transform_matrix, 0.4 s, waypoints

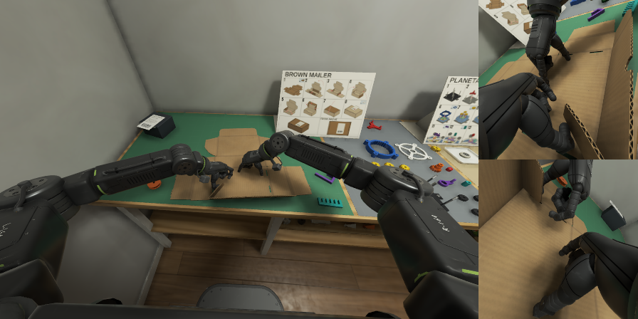R 538 -26 12, 1 2 -100, 16 99 2, 58, tips 12 -11 103, 13 83 105, 5 37 63, -8 34 56, -17 33 50. L 469 69 29, -17 -19 -97, -76 65 0, 25, tips 13 -13 91, 13 -65 92, 5 -37 62, -9 -33 56, -18 -32 50. Base. Head 2 47. Camera 127 1 528, 68 3 -73, 4 -100 0
right matrix: -0.988 0.156 0.015 0.538 0.157 0.987 0.019 -0.026 -0.012 0.021 -1.000 0.012; gripper: 0.058; thumb: 0.012 -0.011 0.103; index: 0.013 0.083 0.105; middle: 0.005 0.037 0.063; ring: -0.008 0.034 0.056; little: -0.017 0.033 0.050
left matrix: -0.626 -0.762 -0.167 0.469 -0.737 0.648 -0.194 0.069 0.256 0.001 -0.967 0.029; gripper: 0.025; thumb: 0.013 -0.013 0.091; index: 0.013 -0.065 0.092; middle: 0.005 -0.037 0.062; ring: -0.009 -0.033 0.056; little: -0.018 -0.032 0.050
base: 0.000 0.000 0.000
head: 0.036 0.822

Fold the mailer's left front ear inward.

right matrix: -0.988 0.154 -0.002 0.537 0.154 0.988 -0.026 -0.026 -0.002 -0.026 -1.000 -0.009; gripper: 0.043; thumb: 0.015 -0.006 0.104; index: 0.016 0.076 0.107; little: -0.018 0.033 0.050
left matrix: -0.621 -0.761 -0.188 0.468 -0.729 0.648 -0.219 0.061 0.288 0.001 -0.957 0.028; index: 0.013 -0.065 0.091; middle: 0.004 -0.037 0.062; ring: -0.009 -0.033 0.055
base: 0.000 0.000 -0.001
